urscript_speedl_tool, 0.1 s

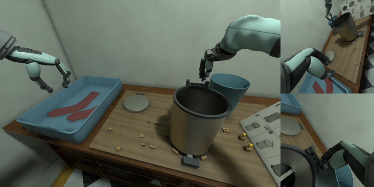R 264 219 433, 1 100 0, 0 0 100, 3, tips 13 30 104, 20 44 106, 6 47 105. L -245 148 270, -1 100 0, -71 0 -71, 24, tips 12 -21 104, 18 -57 106, 3 -57 105. Base. Camera 1333, -3 56 83, 100 5 0

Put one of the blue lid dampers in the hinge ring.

speedl(in_tool([-0.002, -0.007, 0.020, 0.00, 0.00, 0.06]), a=5) # right
rq_move(255) # right
set_thumb([0.000, 0.000, 0.000]) # right
set_index([0.000, 0.000, 0.000]) # right
set_middle([0.000, 0.000, 0.000]) # right
speedl(in_tool([0.004, -0.005, -0.001, 0.00, 0.00, 0.00]), a=5) # left
rq_move(177) # left
set_thumb([0.000, 0.000, 0.000]) # left
set_index([0.000, 0.000, 0.000]) # left
set_middle([0.000, 0.000, 0.000]) # left
set_base([0.000, 0.000, 0.00])
